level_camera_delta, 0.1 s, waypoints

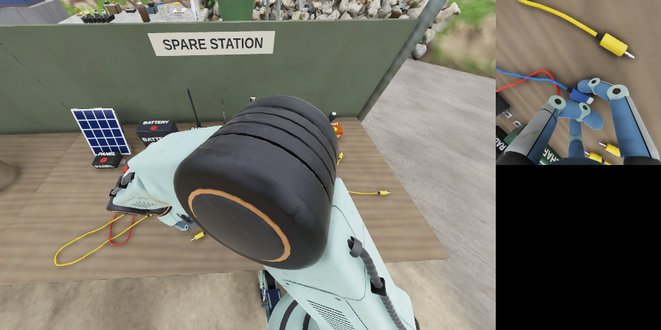R -196 570 198, 21 96 18, -87 26 -42, 22, tips 0 25 103, 15 0 143, -17 2 144. Base. Head -3 54. Camera 582, 0 81 58, 100 0 0

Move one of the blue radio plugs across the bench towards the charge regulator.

R500498502500500500508t500467535i515516504m485514503 B500500500 E500499
